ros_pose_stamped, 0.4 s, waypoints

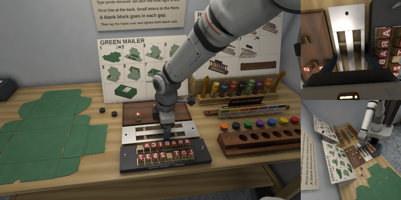R 518 -44 25, 0 0 -100, -84 55 0, 91. Base. Camera 226 261 521, 60 -49 -63, -64 -77 -1
pose: {position: {x: 0.5184, y: -0.0438, z: 0.0255}, orientation: {x: -0.475, y: 0.880, z: -0.001, w: 0.000}}
gripper: {position: 0.0910}
base: {forward: 0.0000, left: 0.0000, turn_left: 0.000}

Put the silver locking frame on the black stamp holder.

pose: {position: {x: 0.5187, y: -0.0438, z: 0.0250}, orientation: {x: -0.475, y: 0.880, z: -0.001, w: 0.000}}
gripper: {position: 0.0510}
base: {forward: -0.0002, left: 0.0000, turn_left: 0.000}
